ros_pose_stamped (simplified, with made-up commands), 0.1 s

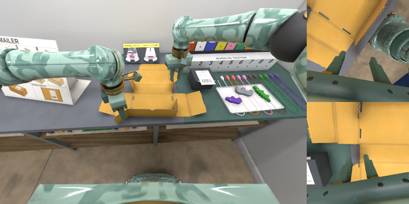R 596 -114 100, -8 -1 -100, -23 97 1, 28. L 406 130 101, -3 5 -100, -93 -36 1, 60. Base. Head 0 54. Camera 179 0 470, 58 0 -81, 0 -100 0
right_pose: {position: {x: 0.5963, y: -0.1139, z: 0.1001}, orientation: {x: 0.116, y: -0.992, z: 0.002, w: 0.040}}
right_gripper: {position: 0.0283}
left_pose: {position: {x: 0.4058, y: 0.1304, z: 0.1008}, orientation: {x: -0.825, y: 0.565, z: 0.027, w: 0.010}}
left_gripper: {position: 0.0598}
base: {forward: 0.0000, left: 0.0000, turn_left: 0.000}
head: {pan: -0.001, tilt: 0.950}

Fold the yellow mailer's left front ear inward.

right_pose: {position: {x: 0.6109, y: -0.1130, z: 0.0965}, orientation: {x: 0.055, y: -0.998, z: -0.001, w: 0.041}}
left_pose: {position: {x: 0.3780, y: 0.1347, z: 0.0983}, orientation: {x: -0.781, y: 0.624, z: 0.011, w: 0.012}}
